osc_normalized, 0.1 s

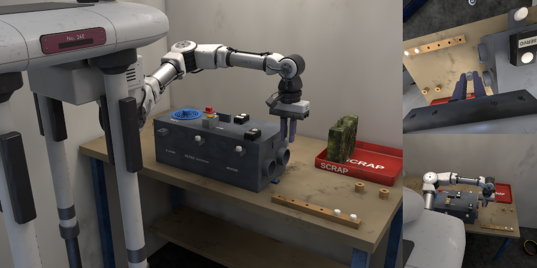R 652 -277 169, 0 0 -100, -8 100 0, 15. Base. Camera -447 -881 670, 70 61 -37, 65 -76 -2

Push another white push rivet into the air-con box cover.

[0.055, 0.127, 0.064, 0.000, 0.000, 0.000, 1.00, 0.000, 0.000, 0.000]
